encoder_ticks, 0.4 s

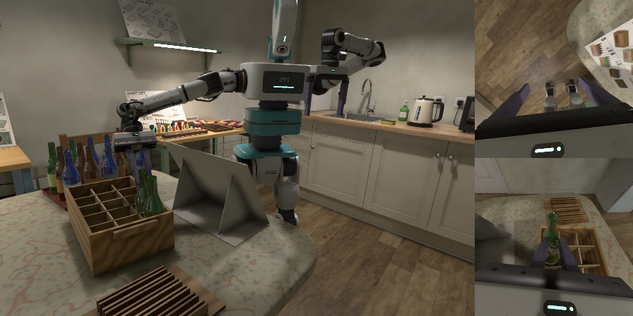R joints 89 22 111 70 126 87 -114, 518 -611 931, 67 18 -71, 26 -97 -1, 28. L joints 116 17 -94 87 -65 95 -109, 439 37 1129, 0 0 -100, 0 -100 0, 128. Torso joints 399. Base. Camera 1362 -559 1250, -92 27 -28, 27 96 4
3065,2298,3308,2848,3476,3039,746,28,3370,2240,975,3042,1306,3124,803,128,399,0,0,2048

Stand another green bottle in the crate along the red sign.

3065,2297,3308,2848,3475,3037,747,52,3370,2240,975,3041,1306,3124,803,128,399,0,0,2048
